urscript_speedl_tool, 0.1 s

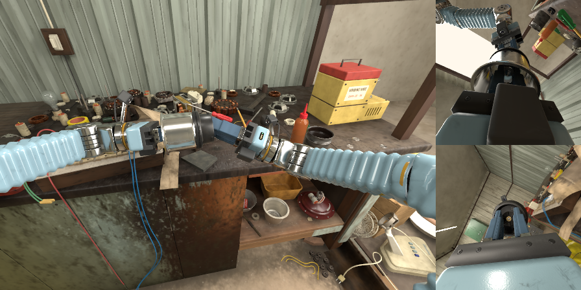R -12 222 397, -93 -29 23, -11 80 59, 24. L -70 224 382, 99 -4 11, -10 33 94, 20. Camera 416, 0 57 82, 100 0 0

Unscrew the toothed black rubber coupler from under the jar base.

speedl(in_tool([-0.009, -0.001, -0.004, 0.06, 0.40, -0.04]), a=5) # right
rq_move(219) # right
speedl(in_tool([0.000, 0.000, 0.000, 0.00, 0.00, 0.00]), a=5) # left
rq_move(226) # left
